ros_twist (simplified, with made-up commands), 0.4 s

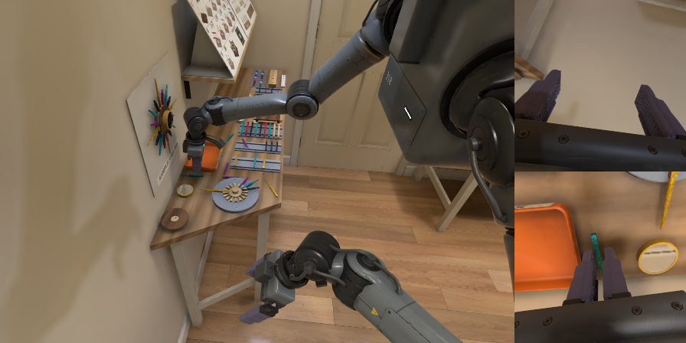R 589 -305 51, 8 0 -100, -10 99 -1, 13. L 330 210 156, 56 0 -83, 0 100 0, 94. Base. Camera 305 520 794, 5 -74 -67, -100 -9 3

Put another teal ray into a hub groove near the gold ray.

right_twist: {linear: {x: 0.012, y: -0.014, z: -0.002}, angular: {x: 0.02, y: -0.02, z: 0.01}}
right_gripper: {position: 0.013}
left_twist: {linear: {x: 0.000, y: 0.000, z: 0.000}, angular: {x: 0.00, y: 0.00, z: 0.00}}
left_gripper: {position: 0.094}
cmd_vel: {linear: {x: 0.000, y: 0.000}, angular: {z: 0.000}}
